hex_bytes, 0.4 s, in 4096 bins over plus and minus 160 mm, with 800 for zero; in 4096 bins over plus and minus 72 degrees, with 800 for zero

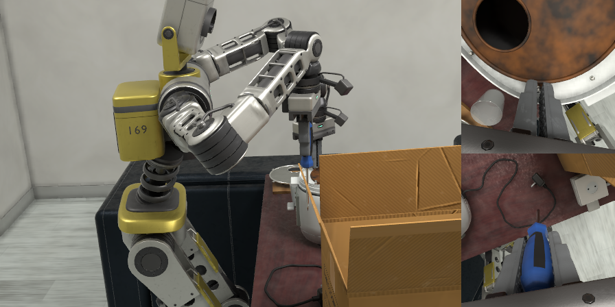R 126 454 1302, 0 100 0, -27 0 -96, 24. L 183 628 1670, -1 100 0, -80 -1 -60, 5. Base. Camera 817, -2 33 94, 100 7 0

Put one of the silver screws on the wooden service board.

800800800800800800FFF7FF8008007FD8063B9F27800800800
